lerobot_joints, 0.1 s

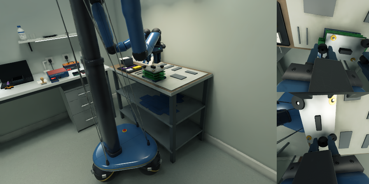R joints -29 4 108 0 -112 -67, 406 -36 943, 0 0 -100, 99 11 0, 31. L joints -18 2 109 0 -112 15, 419 106 937, 0 1 -100, -5 -100 -1, 31. Torso joints 778. Base. Camera -430 -992 1296, 49 76 -44, 81 -58 -10
{"right_j1.pos": -28.9, "right_j2.pos": 4.0, "right_j3.pos": 107.9, "right_j4.pos": 0.0, "right_j5.pos": -111.6, "right_j6.pos": -67.5, "right_grip.pos": 33, "left_j1.pos": -18.2, "left_j2.pos": 1.8, "left_j3.pos": 109.4, "left_j4.pos": -0.4, "left_j5.pos": -111.6, "left_j6.pos": 15.2, "left_grip.pos": 32, "t1.pos": 777.9, "forward.pos": 0.0, "left.pos": 0.0, "turn_left.pos": 0.0}

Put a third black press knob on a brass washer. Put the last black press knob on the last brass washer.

{"right_j1.pos": -31.0, "right_j2.pos": -2.3, "right_j3.pos": 115.3, "right_j4.pos": 0.0, "right_j5.pos": -113.1, "right_j6.pos": -77.3, "right_grip.pos": 22, "left_j1.pos": -20.8, "left_j2.pos": 5.8, "left_j3.pos": 106.2, "left_j4.pos": -0.2, "left_j5.pos": -112.0, "left_j6.pos": 34.3, "left_grip.pos": 21, "t1.pos": 778.0, "forward.pos": -0.1, "left.pos": 0.0, "turn_left.pos": 0.0}
